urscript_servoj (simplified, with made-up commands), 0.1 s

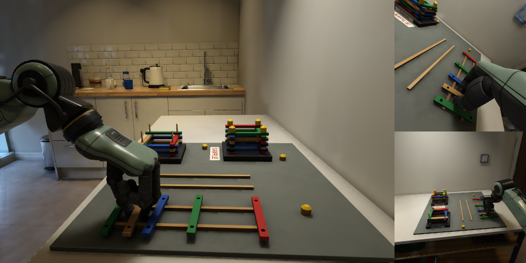R joints -7 -9 125 -8 -79 12, 499 41 29, 0 0 -100, 99 -11 0, 1, tips 19 41 149, 21 69 150, 8 53 88, -13 48 79. Torso joints 690. Base. Camera 605 -366 284, 2 96 -26, 100 -3 -2
servoj([-0.1206, -0.1630, 2.1740, -0.1411, -1.3750, 0.2096])
rq_move(252)
set_thumb([0.019, 0.041, 0.149])
set_index([0.021, 0.069, 0.150])
set_middle([0.008, 0.053, 0.088])
set_ring([-0.013, 0.048, 0.079])
set_torso([0.690])
set_base([0.000, 0.000, 0.0000])

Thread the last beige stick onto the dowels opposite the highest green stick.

rq_move(255)
set_thumb([0.020, 0.054, 0.145])
set_index([0.023, 0.058, 0.146])
set_middle([0.008, 0.053, 0.084])
set_ring([-0.013, 0.048, 0.075])
set_base([0.000, 0.000, 0.0003])
